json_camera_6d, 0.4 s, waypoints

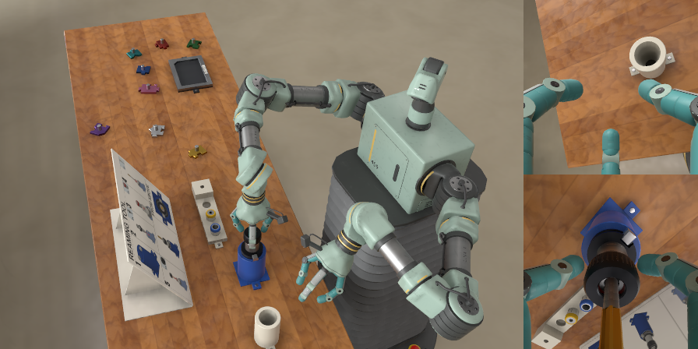R -26 164 1699, -3 69 72, -87 34 -36, 56, tips 0 -36 146, 32 18 147, -31 18 146. L 115 285 1491, -54 77 35, -45 -61 65, 58, tips 0 37 147, 32 -19 147, -32 -18 147. Base. Camera 1510, 3 -70 -71
{"right": {"position": [-0.026, 0.164, 1.699], "rotation": [0.494, 0.636, -0.593, -0.869, 0.337, -0.363], "gripper": 0.056, "thumb": [0.000, -0.036, 0.146], "index": [0.032, 0.018, 0.147], "middle": [-0.031, 0.018, 0.146]}, "left": {"position": [0.115, 0.285, 1.491], "rotation": [-0.713, -0.196, -0.673, -0.449, -0.610, 0.653], "gripper": 0.058, "thumb": [0.000, 0.037, 0.147], "index": [0.032, -0.019, 0.147], "middle": [-0.032, -0.018, 0.147]}, "base": [0.000, 0.000, 0.000]}

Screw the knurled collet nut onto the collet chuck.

{"right": {"position": [-0.026, 0.163, 1.699], "rotation": [0.494, 0.636, -0.593, -0.869, 0.336, -0.362], "gripper": 0.047, "thumb": [0.000, -0.032, 0.146], "index": [0.027, 0.016, 0.147], "middle": [-0.027, 0.016, 0.146]}, "left": {"position": [0.115, 0.285, 1.491], "rotation": [-0.713, -0.196, -0.674, -0.449, -0.610, 0.653], "gripper": 0.058, "thumb": [0.000, 0.037, 0.147], "index": [0.033, -0.018, 0.147], "middle": [-0.032, -0.019, 0.146]}, "base": [0.000, 0.000, 0.000]}
